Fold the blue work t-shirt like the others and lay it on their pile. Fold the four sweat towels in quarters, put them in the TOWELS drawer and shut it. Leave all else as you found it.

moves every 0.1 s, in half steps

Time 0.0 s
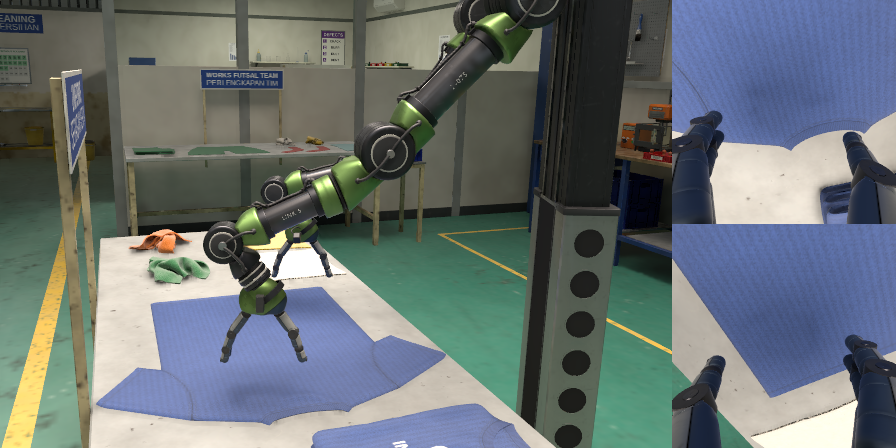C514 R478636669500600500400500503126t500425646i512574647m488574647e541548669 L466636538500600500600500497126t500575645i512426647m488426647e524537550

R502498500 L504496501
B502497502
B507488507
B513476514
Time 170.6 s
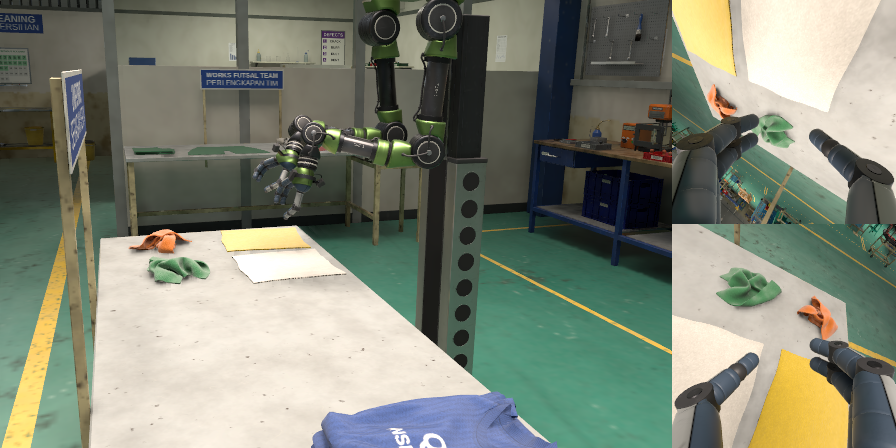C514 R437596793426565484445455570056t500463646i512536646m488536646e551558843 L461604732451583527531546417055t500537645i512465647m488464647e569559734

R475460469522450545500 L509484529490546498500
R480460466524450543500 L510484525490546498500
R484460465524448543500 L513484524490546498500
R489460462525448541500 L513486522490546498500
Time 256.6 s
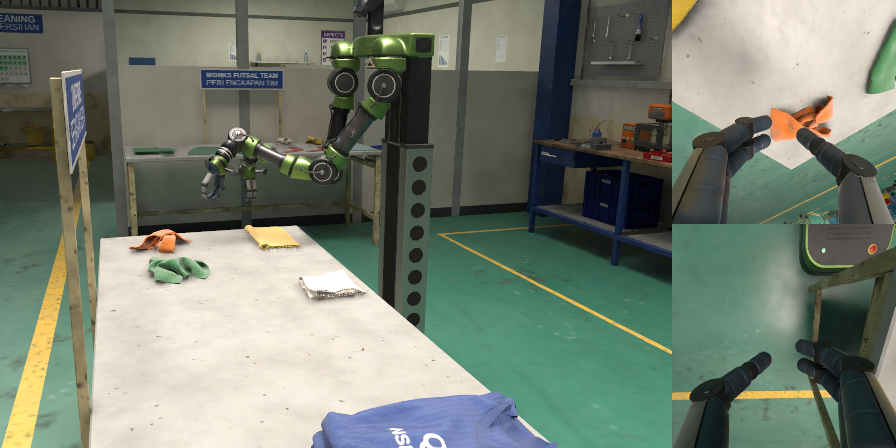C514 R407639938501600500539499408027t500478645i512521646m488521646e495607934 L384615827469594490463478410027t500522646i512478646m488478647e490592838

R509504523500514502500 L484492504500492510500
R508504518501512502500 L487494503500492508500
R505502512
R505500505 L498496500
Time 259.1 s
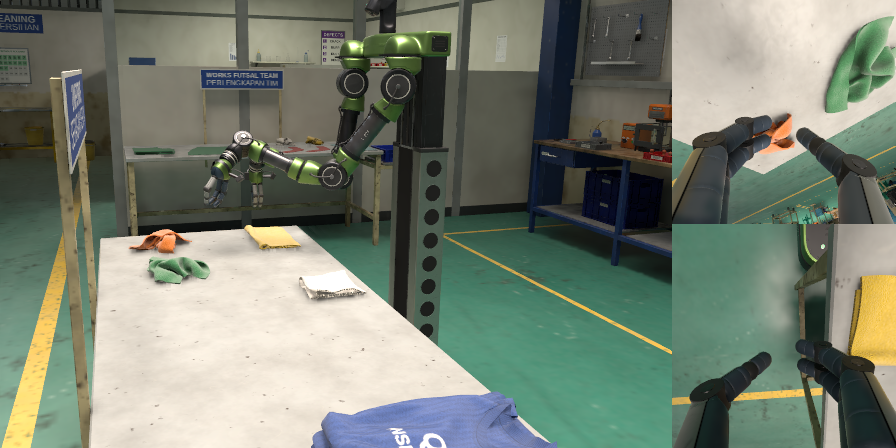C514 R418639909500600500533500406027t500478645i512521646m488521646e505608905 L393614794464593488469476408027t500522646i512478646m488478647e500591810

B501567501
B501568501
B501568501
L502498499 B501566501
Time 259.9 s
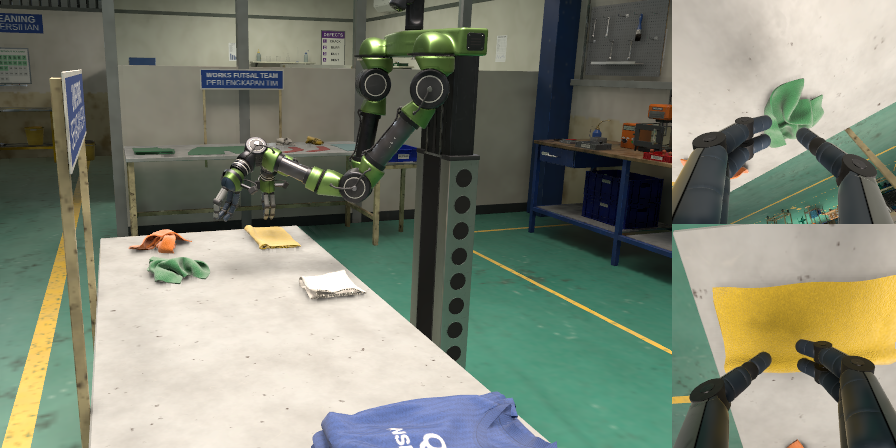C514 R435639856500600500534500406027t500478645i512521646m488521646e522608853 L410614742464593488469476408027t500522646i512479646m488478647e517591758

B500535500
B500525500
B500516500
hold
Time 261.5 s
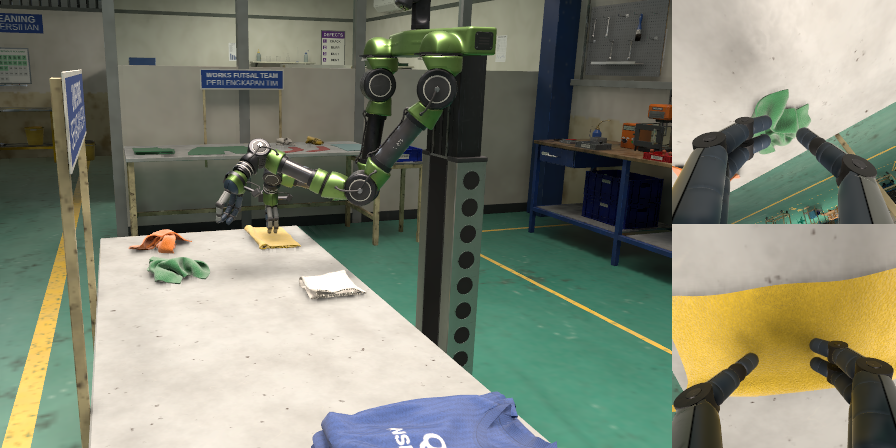C514 R438650850500600500529500404056t500463645i512536646m488536646e528608842 L414614733465593487469476408027t500522646i512478646m488478647e521591746

R502532501500502500500
R502530501
R502526501
R502520499
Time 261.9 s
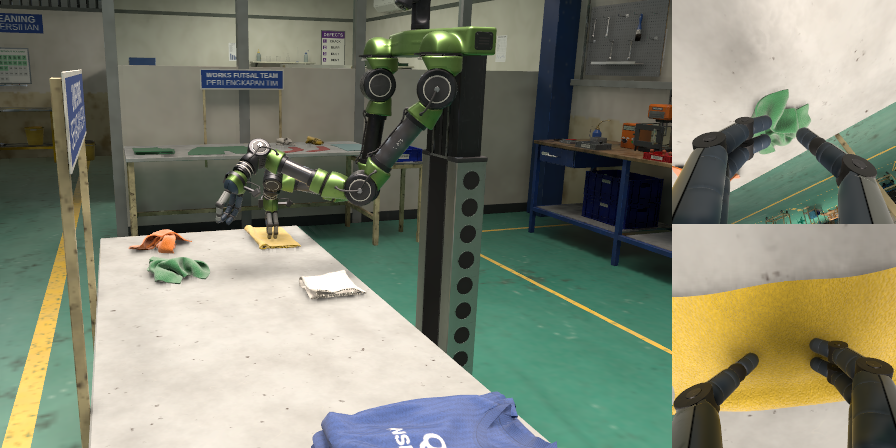C514 R438656850500600500528499404056t500463645i512536646m488536646e529608842 L413614733465593487469476408027t500522646i512478646m488478647e521591746

R502512499
hold
hold
hold
Rt500505500i500495500m500495500
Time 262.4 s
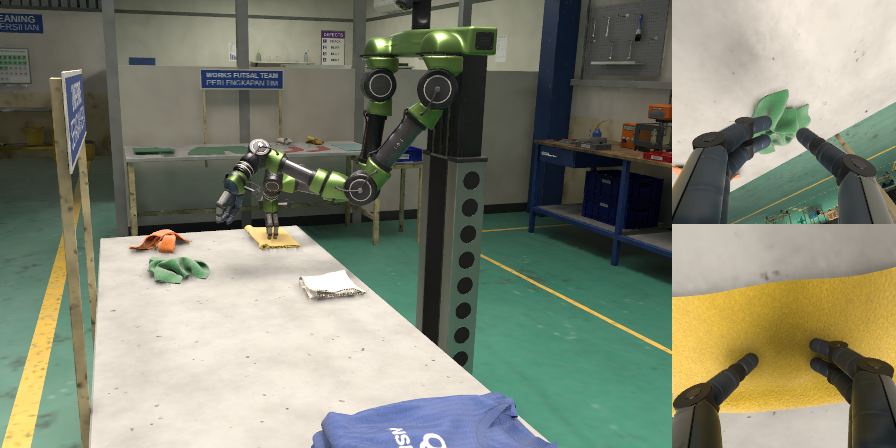C514 R438656850500600500528500404056t500463645i512536646m488536646e529608842 L414614733464593487469476408027t500522646i512478646m488478647e521591746

hold
hold
Rt500505500i500495500m500495500
hold
Rt500504500i500496500m500496500
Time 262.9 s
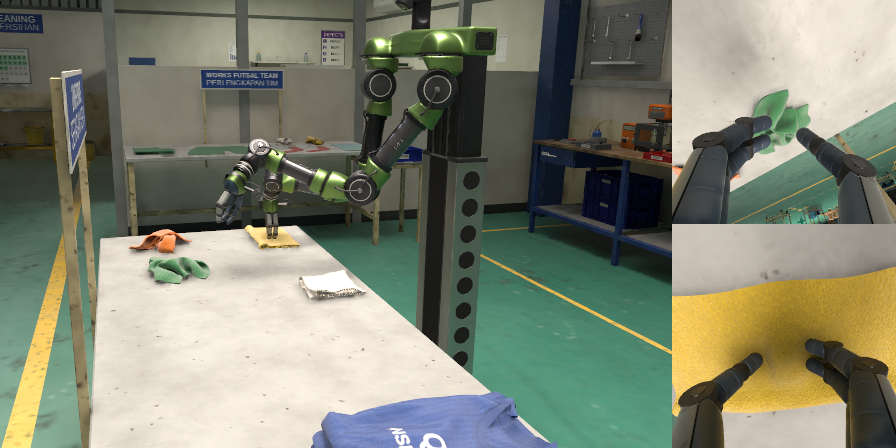C514 R438656850500600500528500404045t500468645i512530646m488531646e529608842 L414614733464593487469476408027t500522646i512478646m488478647e521591746

Rt500504501i500496501m500496501
Rt500504501i500496501m500496501
Rt500504500i500496500m500496500
Rt500505500i500495500m500495500
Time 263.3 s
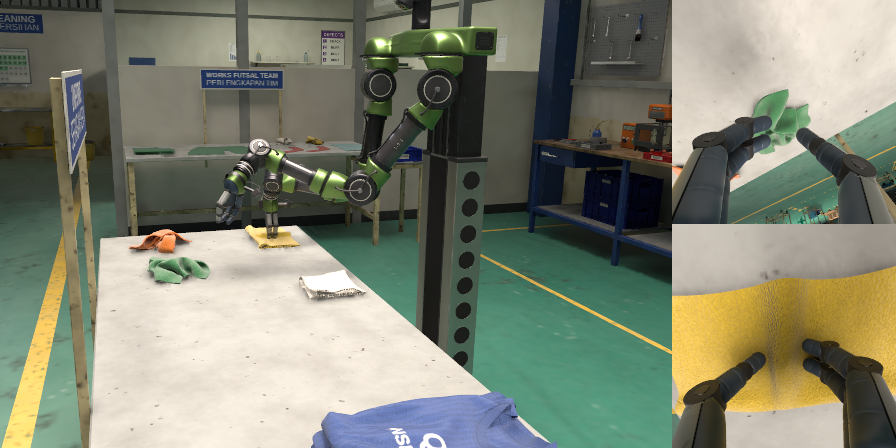C514 R438656850500600500528500404039t500472646i512527646m488527646e529608842 L414614733464593487469476408027t500522646i512478646m488478647e521591746

Rt500506500i500495500m500495500
Ri500495500
Rt500505500i500495500m500496500
Rt500505500i500495500m500495500
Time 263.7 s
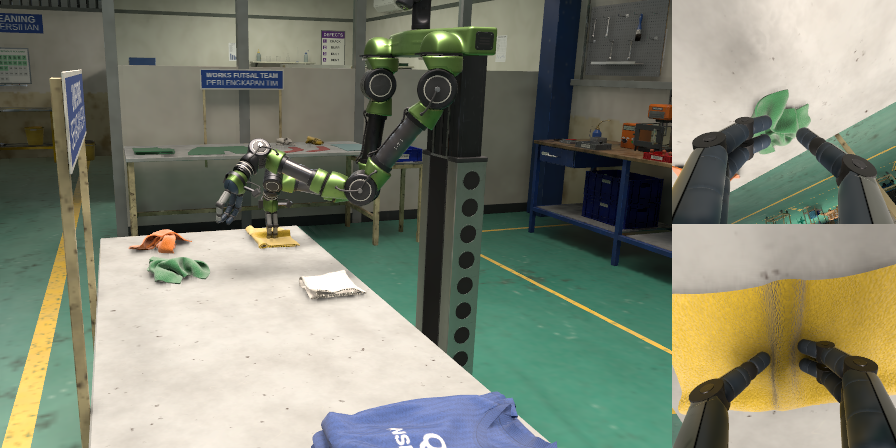C514 R438656850500600500528500404029t500477645i512523646m488523646e529608842 L414614733464593487469476408027t500522646i512478646m488478647e521591746

Rt500505500
Rt500505500i500496500m500496500
Rt500505500i500496500m500496500
Rt500505500i500496500m500496500
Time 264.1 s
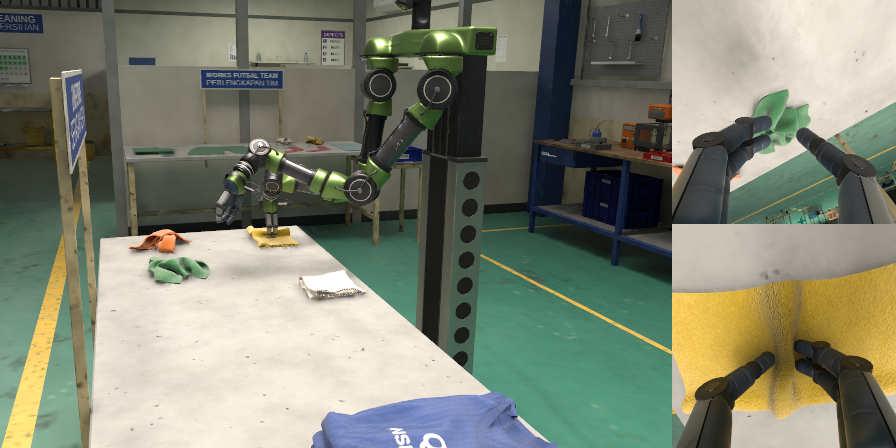C514 R438656850500600500528500404020t500482645i512519646m488519646e529608842 L414614733464593487469476408027t500522646i512478646m488478647e521591746

Rt500505500i500496500
Rt500505500i500496500m500496500
Rt500499500i500496500
Rt500499500m500496501
Ri500496501
Rm500496500
Ri500496500m500495500
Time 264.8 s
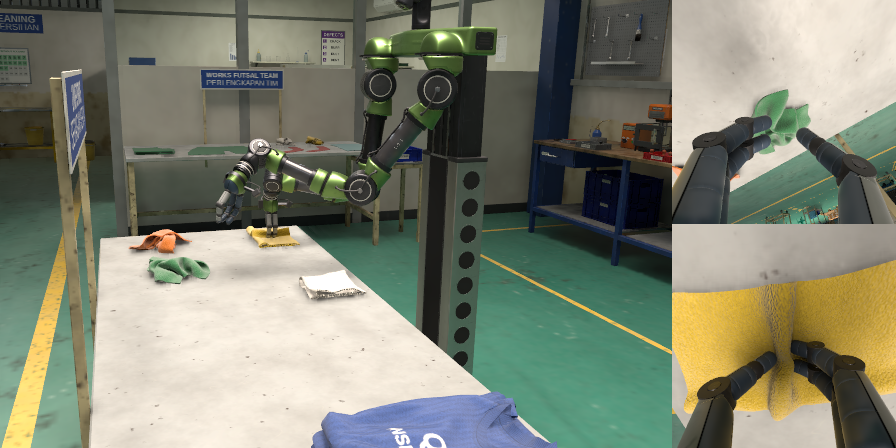C514 R438656850500600500528500404014t500483645i512514647m488514647e529608842 L414614733464593488469476408027t500522646i512478646m488478647e521591746

Ri500495500m500495500
Ri500495500m500495500
Ri500495500m500495500
Ri500494500m500495500
Ri500499500m500497500
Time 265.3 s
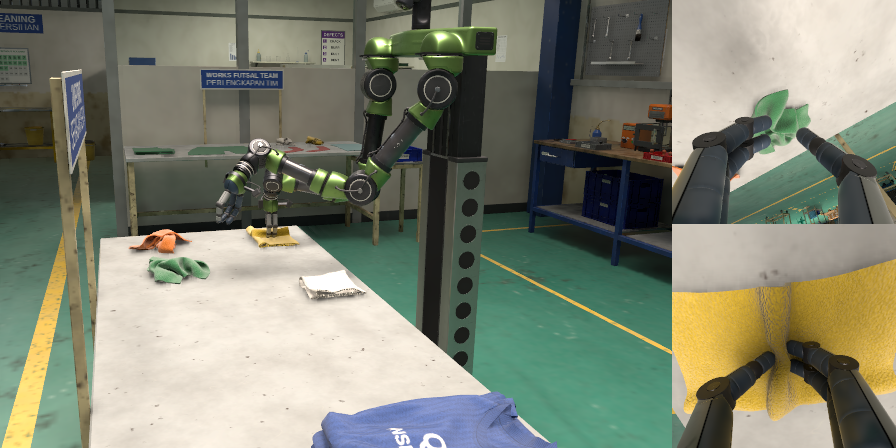C514 R438656850500600500528500404011t500482646i512510647m488510647e529608842 L414614733464593488469476408027t500522646i512478646m488478647e521591746

Rt500510497i500492497m500492497
Rt500521491i500485493m500485493
Rt500528486i500479489m500479489
Rt500526487m500480490
hold
Ri500481491
hold
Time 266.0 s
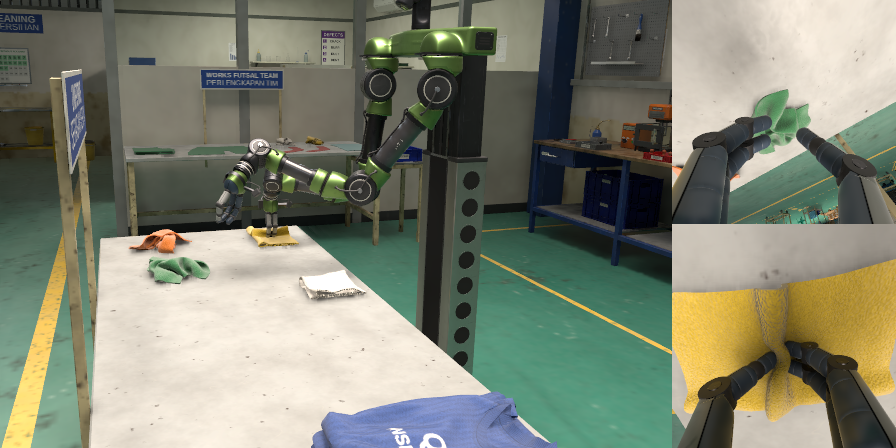C514 R438656850500600500528500404006t500485644i512508646m488508646e529608842 L414614733464593487469476408027t500522646i512478646m488478647e521591746

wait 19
R504496501
R504486501
R504472501
R502458501500498500500
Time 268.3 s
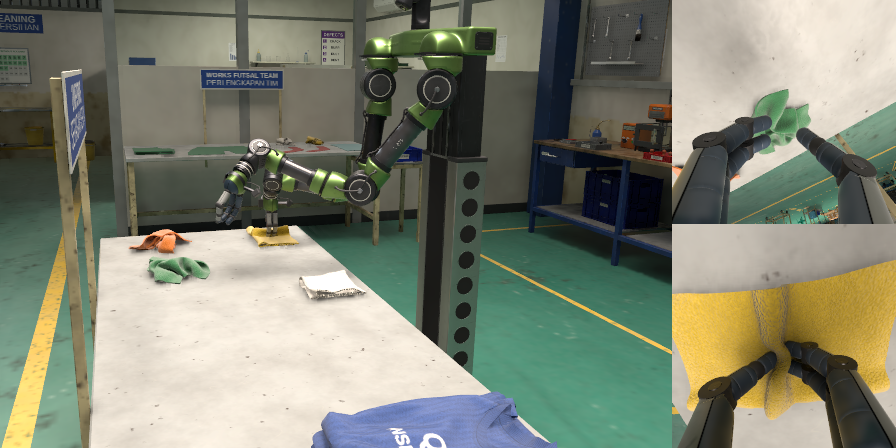C514 R438654850500600500528500404006t500485644i512508646m488507646e529608842 L413614733465593487469476408027t500522646i512478646m488478647e521591746

R502444499
R502438499
R502434499500498500500
R502434501500496500500
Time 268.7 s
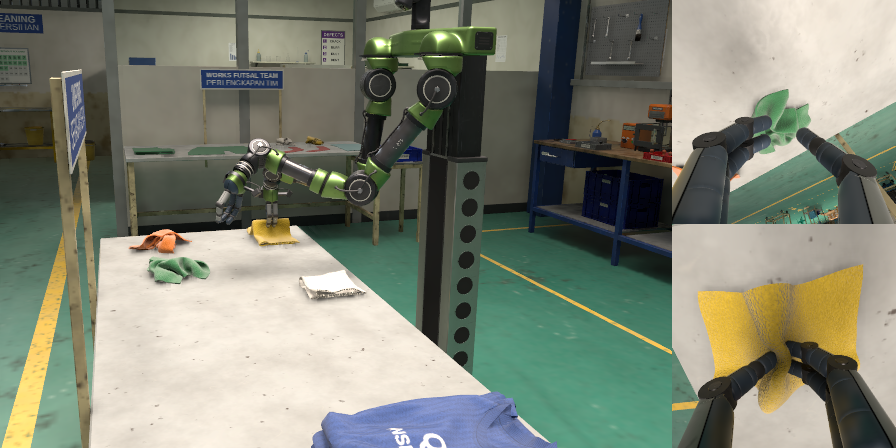C514 R438644850500600500529500404006t500485644i512508646m488507646e528608842 L414614733464593487469476408027t500522646i512478646m488478647e521591746

R499434502498492499500
R499434502496488499500m500482491
R497434505494482498500
R496436509494478498500
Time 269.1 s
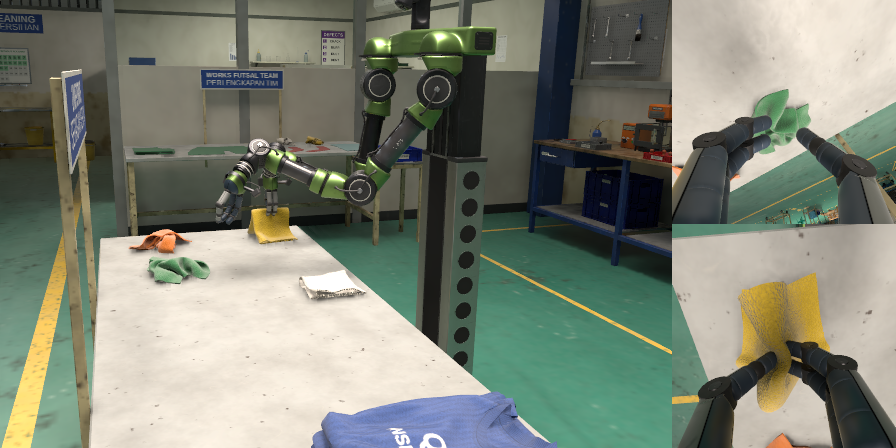C514 R438633851500600498535498407005t500485644i512508646m488507646e525607842 L413614733465593487469476408027t500522646i512478646m488478647e521591746

R493436513492476498500
R490436516492476498500
R487440517492478498500
R488448515492480500500
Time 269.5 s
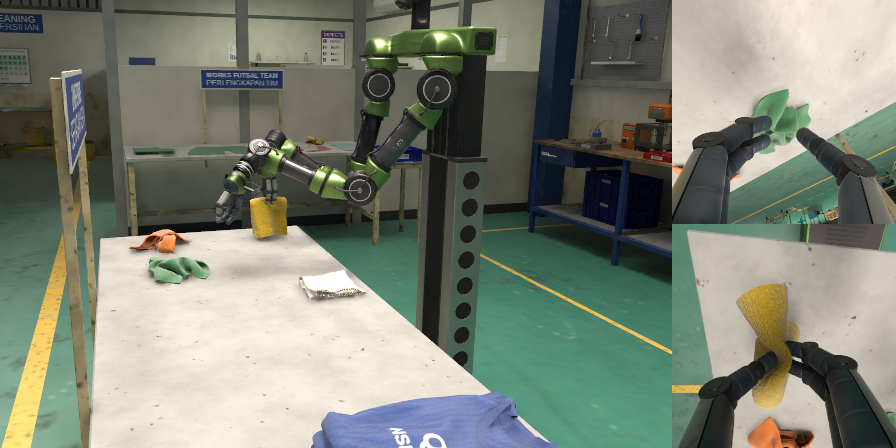C514 R436623853502600493548493413005t500486644i512508646m488507646e519606843 L413614733465593487469476408027t500522646i512478646m488478647e521591746

R490458514494484500500t500523488
R493466511496486499500
hold
R499488502
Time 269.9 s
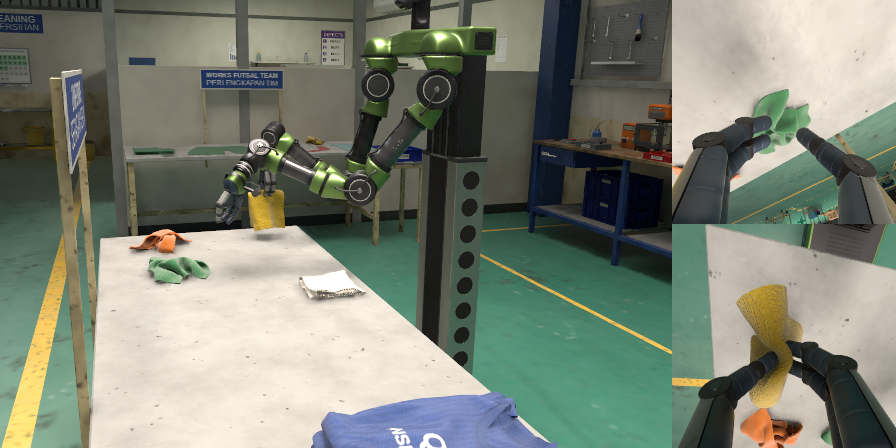C514 R434617855504599490555490417005t500486644i512508646m488507646e515605844 L413614733465593487469476408027t500522646i512478646m488478647e521591746

hold
hold
hold
hold
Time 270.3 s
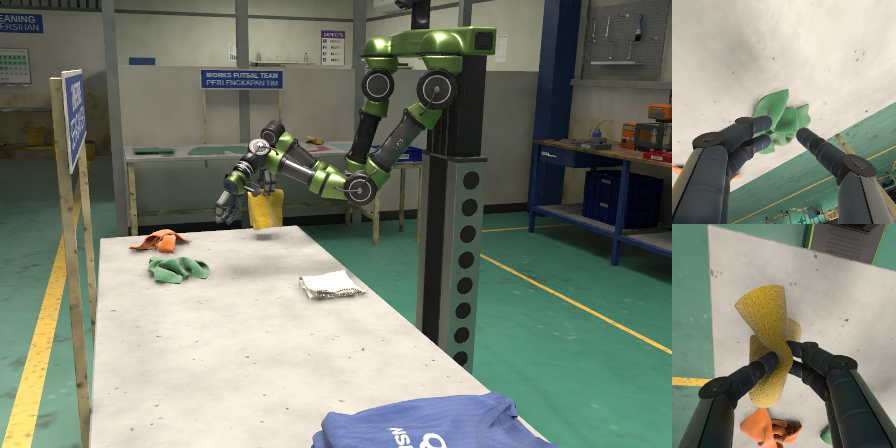C514 R434616855504599490555490417005t500486644i512508646m488507646e515605844 L413614733465593487469476408027t500522646i512478646m488478647e521591746

hold
hold
hold
hold
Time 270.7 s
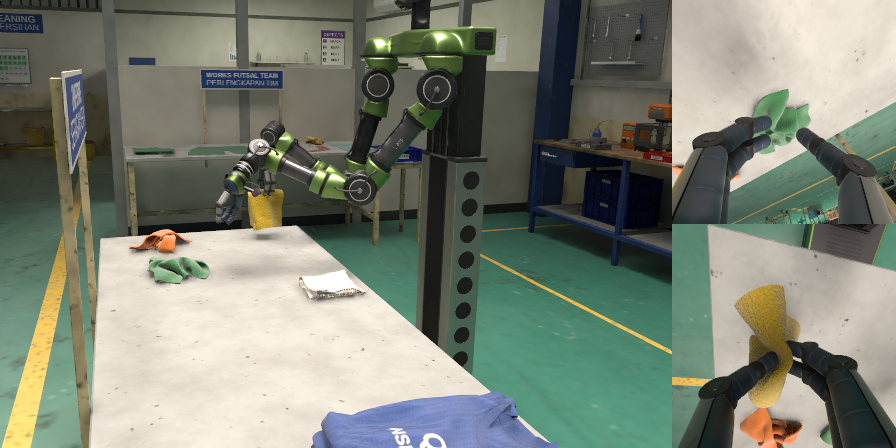C514 R434616855504599490555490417005t500486644i512508646m488507646e515605844 L413614733465593487469476408027t500522646i512478646m488478647e521591746

hold
hold
hold
hold
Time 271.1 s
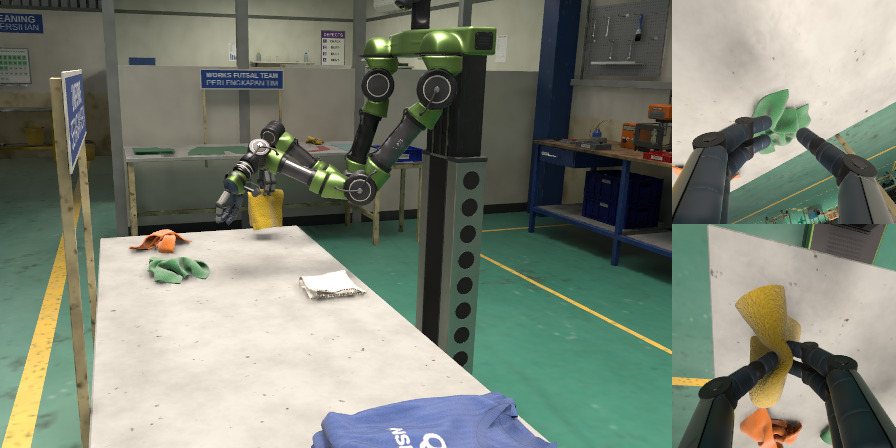C514 R434616855504599490555490417005t500486644i512508646m488507646e515605844 L413614733465593487469476408027t500522646i512478646m488478647e521591746

hold
hold
hold
hold
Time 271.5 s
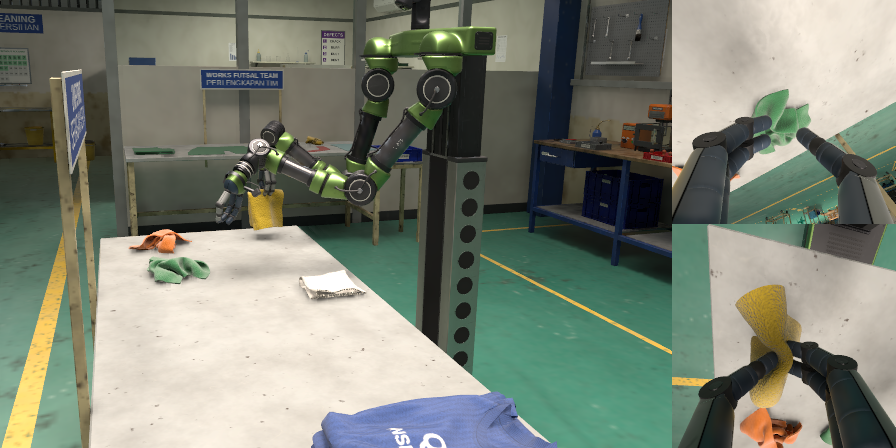C514 R434616855504599490555490417005t500486644i512508646m488507646e515605844 L413614733465593487469476408027t500522646i512478646m488478647e521591746

hold
hold
hold
hold
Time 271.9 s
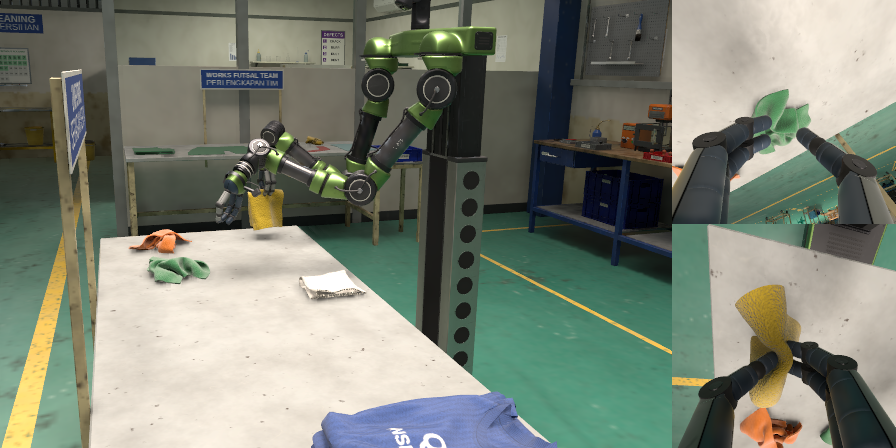C514 R434616855504599490555490417005t500486644i512508646m488507646e515605844 L413614733465593487469476408027t500522646i512478646m488478647e521591746

hold
R495498503501498502500
R487498509503496505500
R478496515505494505500
R475496518507492506500
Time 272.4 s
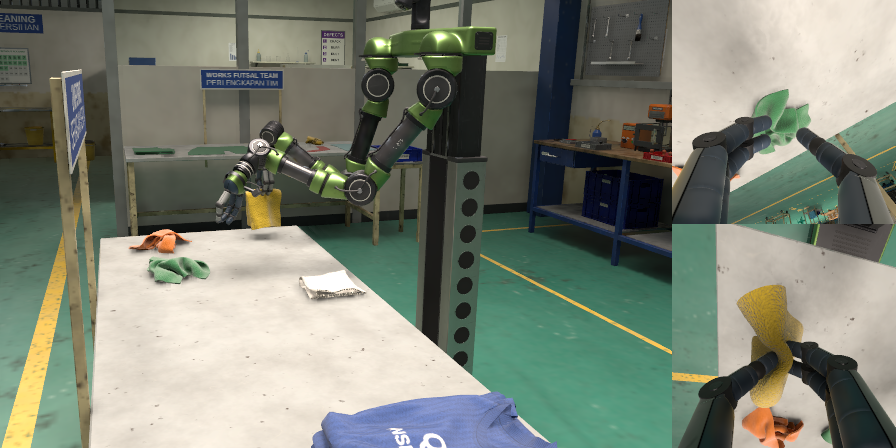C514 R431616857502600492557493418005t500486644i512508646m488507646e514605844 L413614733465593487469476408027t500522646i512478646m488478647e521591746

R470496519509490506500
R467498522511490507500
R465496524512488509500
R462498527514488510500
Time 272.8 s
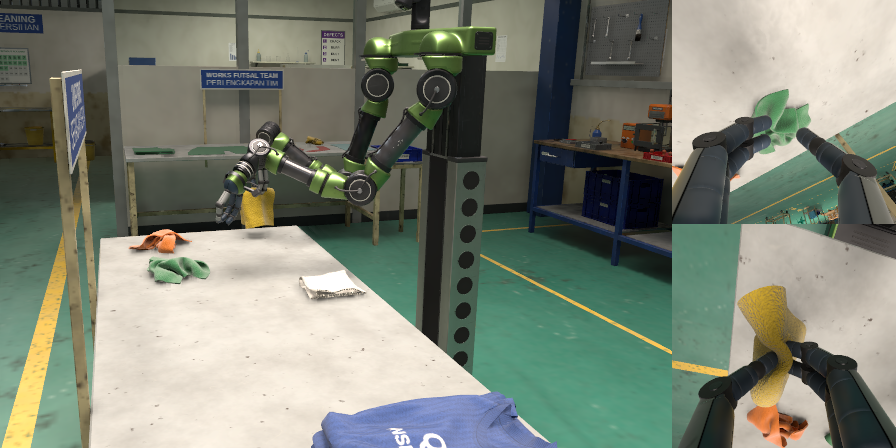C514 R425616861498600498563500422005t500486644i512508646m488507646e511604844 L413614733465593487469476408027t500522646i512478646m488478647e521591746

R462498527515486512500
R459498529517486513500
R457500530517486515500
R457504530518486517500
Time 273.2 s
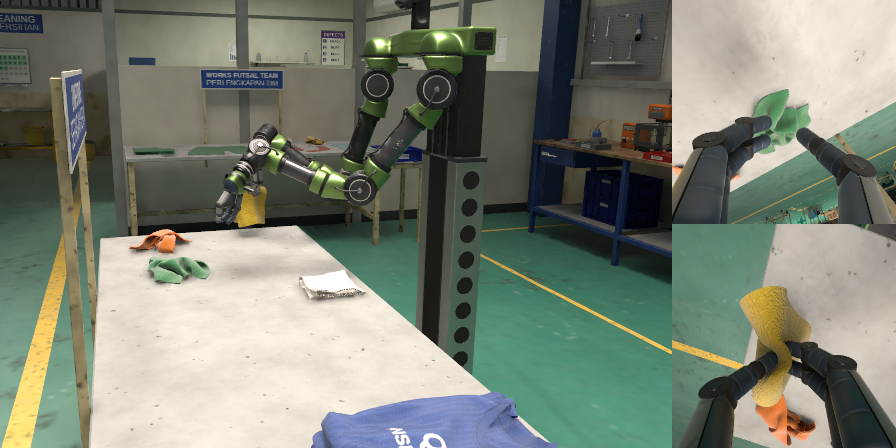C514 R417616867491599507568512428004t500486644i512507646m488506645e510604845 L413614733465593487469476408027t500522646i512478646m488478647e521591746

R458512528518486517500
R462518525518486519500
R475524518518488517500
R489526510516490517500
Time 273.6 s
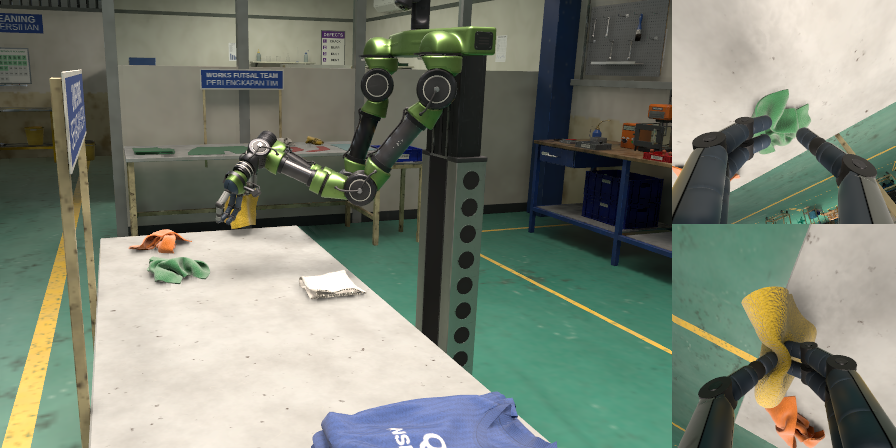C514 R411620872481597517572526435004t500486644i512507646m488506645e513605845 L413614733465593487469476408027t500522646i512478646m488478647e521591746

R507528496513494514500
R521532485511496513500
R529534476510498511500
R532534473510500511500
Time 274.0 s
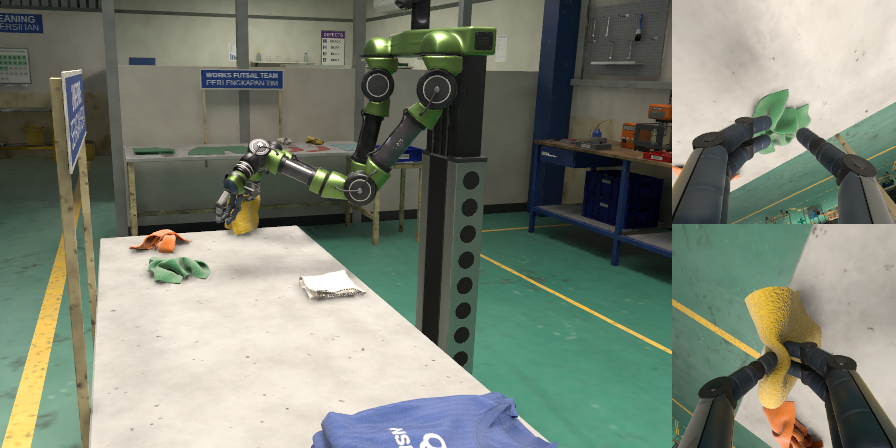C514 R413626869474594522571535439004t500486644i512507646m488506645e521607844 L414614733465593487469476408027t500522646i512478646m488478647e521591746

R535532470508500510500
R537534468508500510500
R540534467506500508500
R542534467506500508500
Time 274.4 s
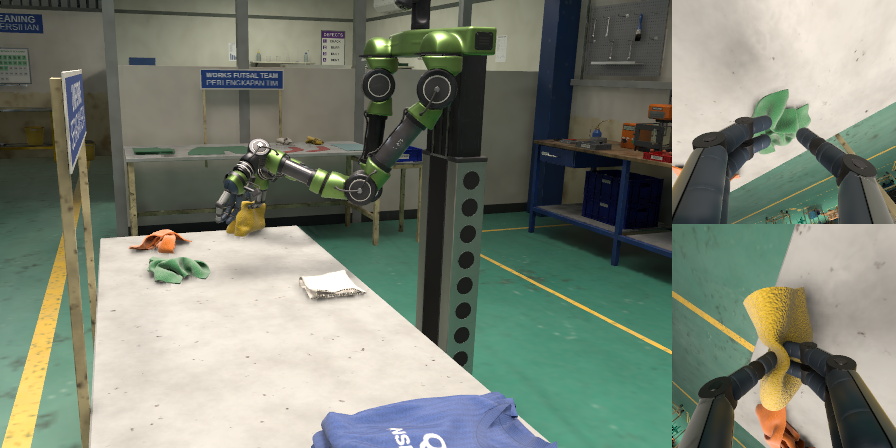C514 R419632864469591526569541440004t500486644i512506645m488506645e532608843 L413614733465593487469476408027t500522646i512478646m488478647e521591746

R542534465506500508500
R540534465508500508500
R540534465508500508500
R540536465508500508500
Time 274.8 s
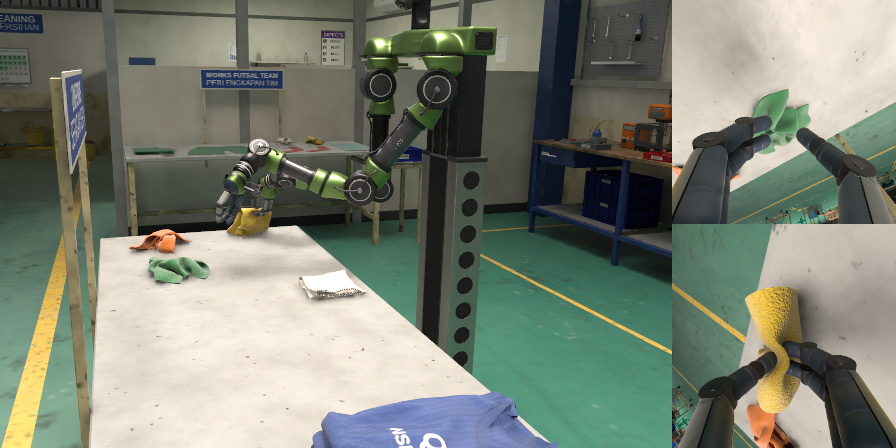C514 R426638858464588531566547442004t500485645i512506645m488506645e541608843 L413614733465593487469476408027t500522646i512478646m488478647e521591746

R542536467506498508500
R540536467506498508500
R540534467506500508500
R540534467508500508500
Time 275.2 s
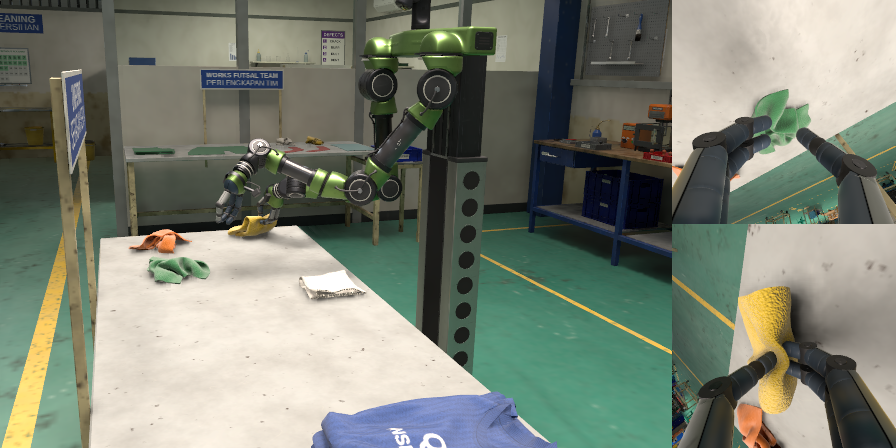C514 R432644853460585534564552444004t500485645i512506645m488506645e549608846 L414614733465593487469476408027t500522646i512478646m488478647e521591746

R537532468506500508500
R535532470504500507500
R532528473505500505500
R531526475505500505500
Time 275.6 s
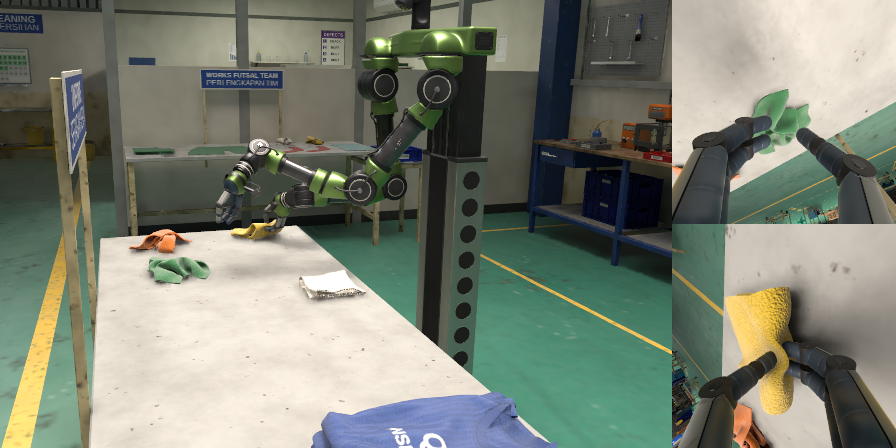C514 R438650848457582537562557446004t500485645i512506645m488505645e553607849 L413614733465593487469476408027t500522646i512478646m488478647e521591746

R526520478
R526520480503500503500t500524487
R523516483
R521514485503500503500
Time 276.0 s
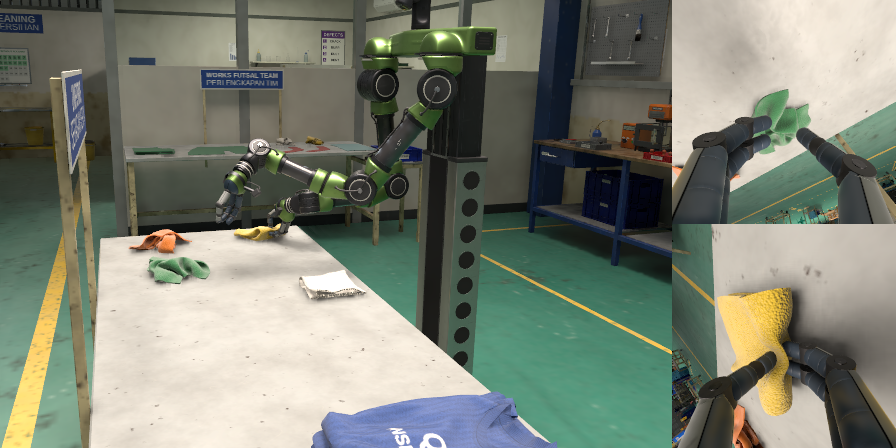C514 R442653844455581538561559447004t500485645i512506645m488505645e554606851 L413614733465593487469476408027t500522646i512478646m488478647e521591746

R516512486
R513510489501500502500
R510506492
hold
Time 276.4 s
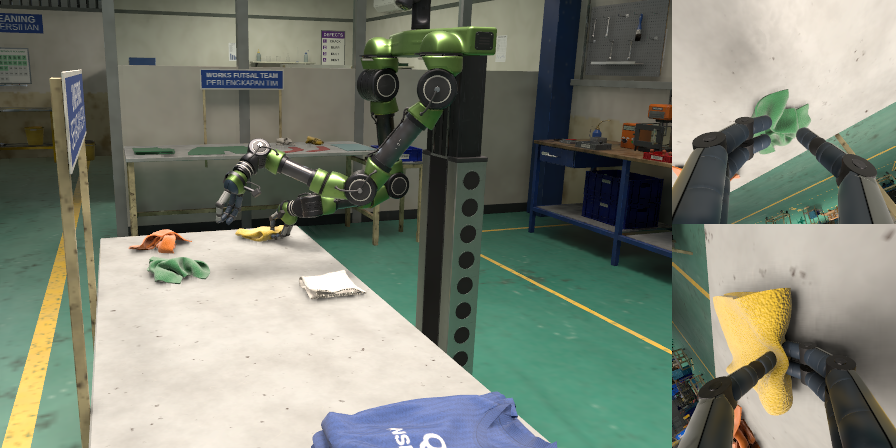C514 R443655843454580539560560447003t500485645i512506645m488505645e555606852 L413614733465593487469476408027t500522646i512478646m488478647e521591746

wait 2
R500498500i500484492
R499496502t500518492i500490495m500491496
R498496501t500506498i500503500m500503500
R497494503t500497501i500511502m500512502
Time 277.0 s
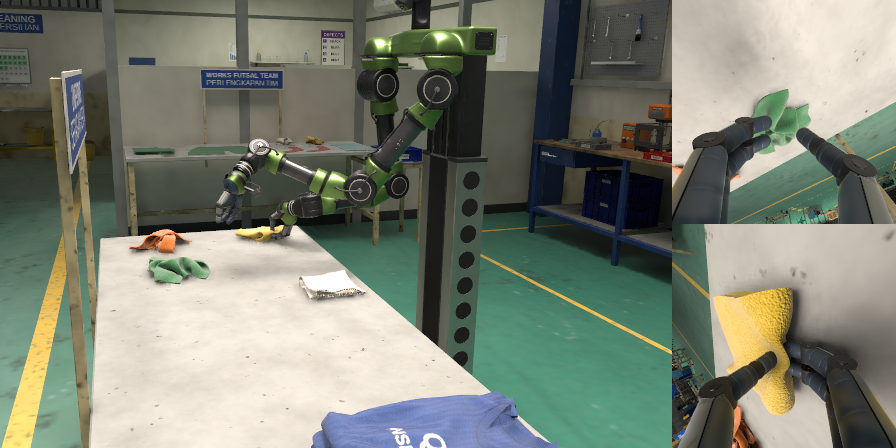C514 R443655843455580539560560447006t500485645i512508646m488508645e555606852 L414614733465593487469476408027t500522646i512478646m488478647e521591746

Rt500495501i500512502m500512502
R499494504t500494501i500511501m500511501
R499496502i500506500m500506500
Rt500499500i500501500m500501500
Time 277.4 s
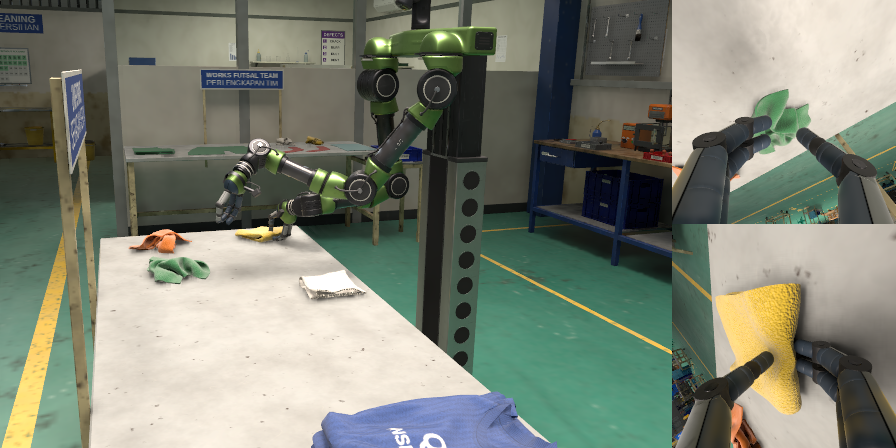C514 R443654843455580539560560447022t500480646i512519647m488519647e555606852 L413614733465593487469476408027t500522646i512478646m488478647e521591746

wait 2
R505498497498500499500t500501500
R507498496497500497500
R510498492493500494500
R511498490492500492500
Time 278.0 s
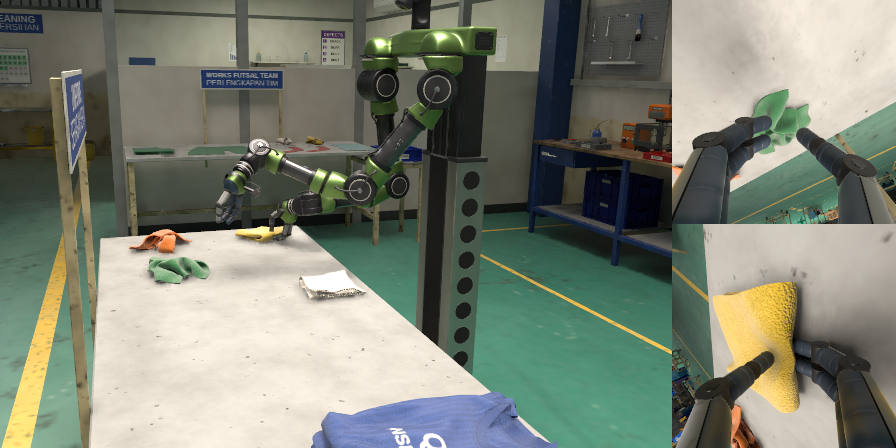C514 R444654843456582537562557446021t500481646i512519647m488519647e555606852 L413614733465593487469476408027t500522646i512478646m488478647e521591746

R513498489490500489500
R516496488489500487500
R520496487488500484500
R521496485488500484500
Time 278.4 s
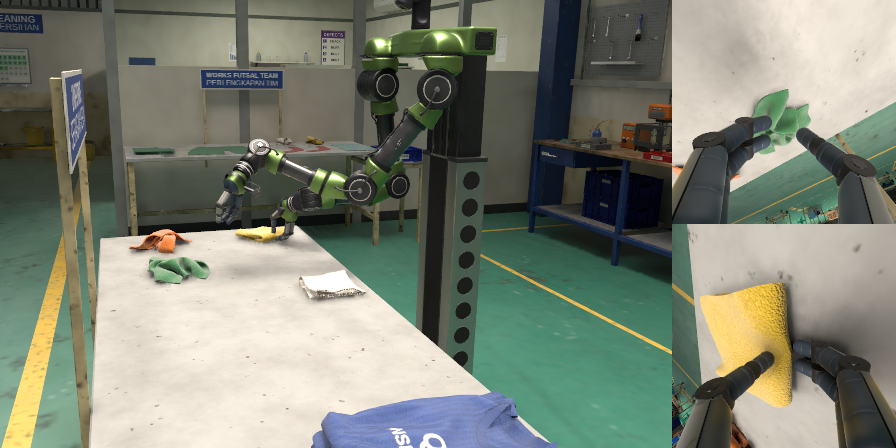C514 R446654840463587531566548442021t500481646i512519647m488519647e555606852 L413614733465593487469476408027t500522646i512478646m488478647e521591746

R523496483486500484500
R523496481486500484500
R526494480486500482500
R528492480486500482500
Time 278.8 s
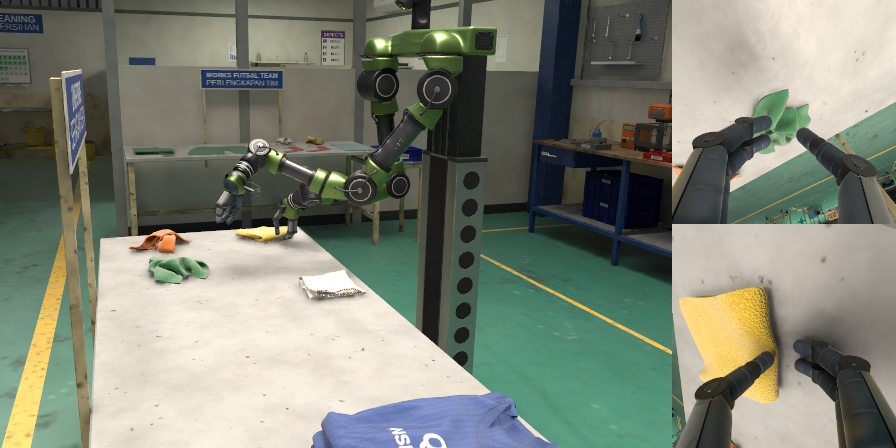C514 R450653837472593524570537439021t500481646i512519647m488519647e556606852 L414614733465593487469476408027t500522646i512478646m488478647e521591746

R526488478486500484500
R524486479486498484500
R520484478488496484500
R514480477489494487500
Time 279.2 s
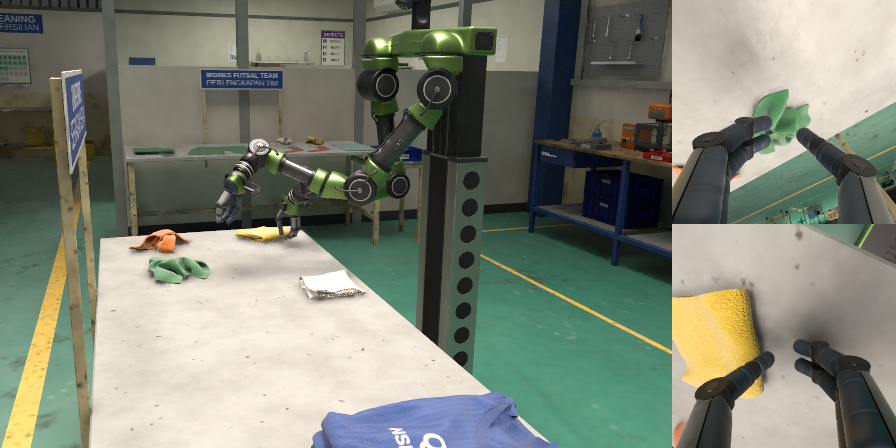C514 R454651833481597516574525437021t500481646i512519647m488519647e556606852 L414614733465593487469476408027t500522646i512478646m488478647e521591746

R512474478491494487500
R510468478491494487500
R509464480491494487500
R509462480492494490500
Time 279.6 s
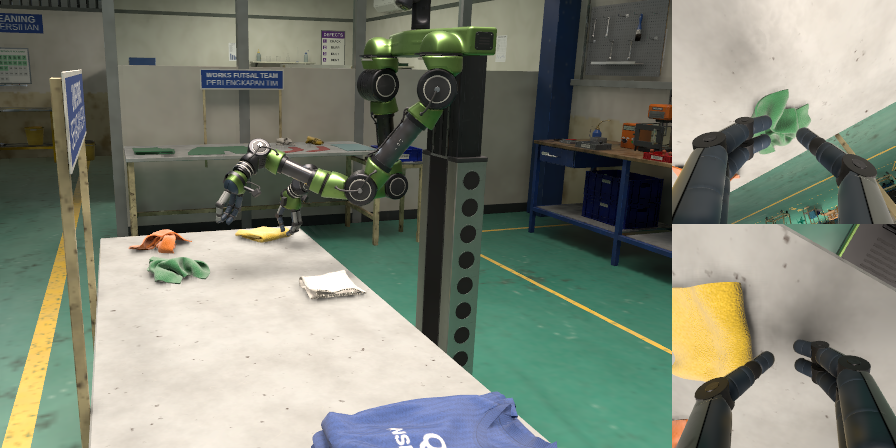C514 R456646829488599510578516439021t500481646i512519647m488519647e554607851 L413614733465593487469476408027t500522646i512478646m488478647e521591746

R508464484494494490500
R508466486494494492500
R505470489496494493500
R504476491495496495500
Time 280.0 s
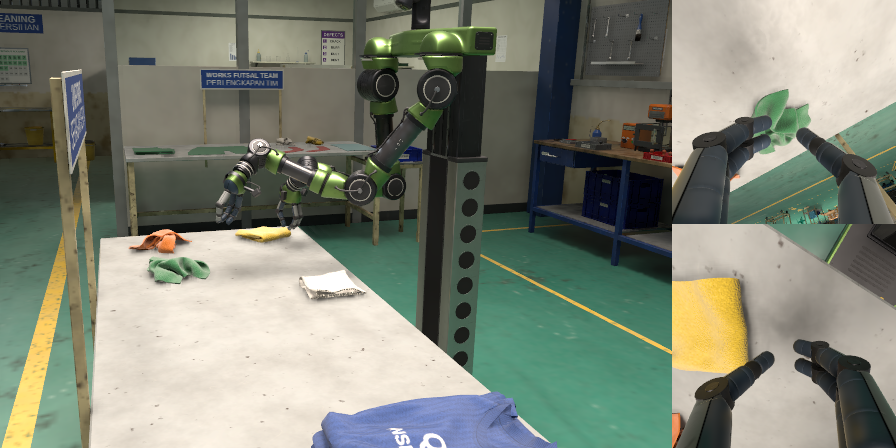C514 R457641827492599506580510441021t500481646i512519647m488519647e552607850 L414614733464593487469476408027t500522646i512478646m488478647e521591746

R503484495
hold
hold
hold
R489494493500496500500t500496500i500503500m500503500 L498504499501506498500t500503500i500497500m500497500
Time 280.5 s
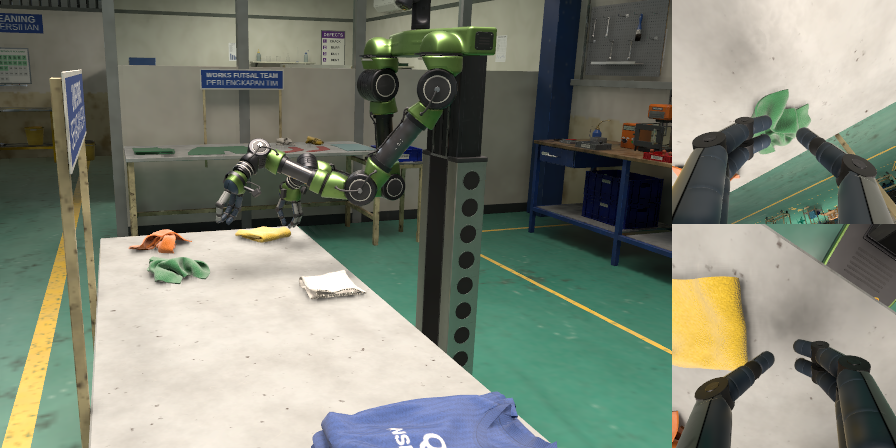C514 R457639827493600505581509442021t500481646i512519647m488519647e551607849 L414614733465593487469476408027t500522646i512478646m488478647e521591746

R476490488500490500500t500492500i500508500m500508500 L494510498499512496500
R457486481499484502500 L488518497498522493500i500498500m500498500
R444482475499478502500m500505500 L485524496496528491500
R432478468499472502500 L481530495495536488500
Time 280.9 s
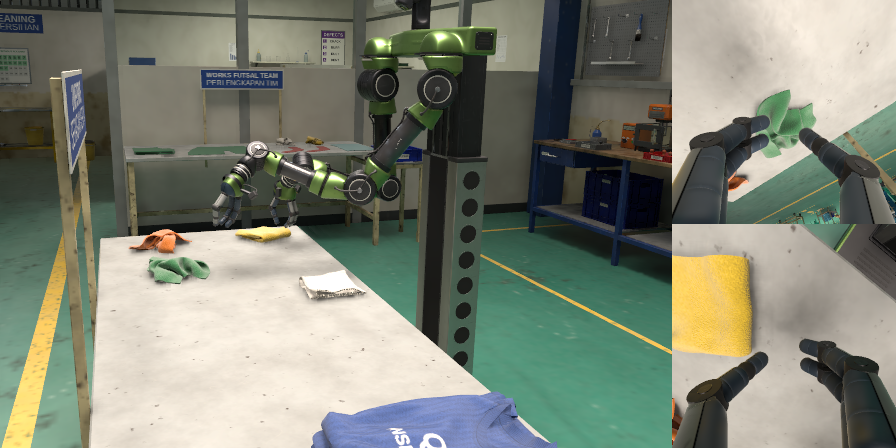C514 R451638824492600504585509448035t500473646i512526647m488525647e546608846 L412617733467594490458476412032t500525646i512476647m488476647e521590745

R423474463499468504500 L476532496495540488500
R417472462499468504500 L474536495495542486500
R415472461499466504500 L474536495495542486500
R413470461499466504500 L476536496495544486500
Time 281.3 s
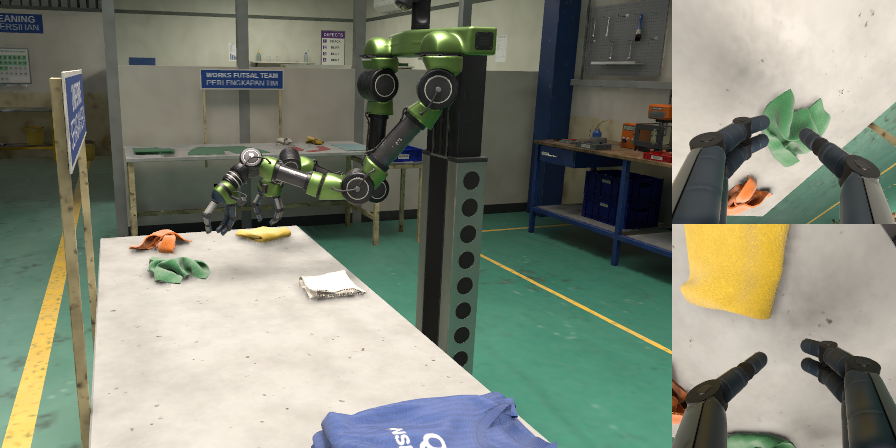C514 R436633817490599502593510466036t500473646i512526647m488526647e534608841 L407624733473596494437478426032t500525646i512476647m488476647e518589743

R415472461499466504500 L476536496495544486500
R415470461499466504500 L477536494493544486500
R415472461497466503500 L474536495493544486500
R413470461497466503500 L474536495495544486500
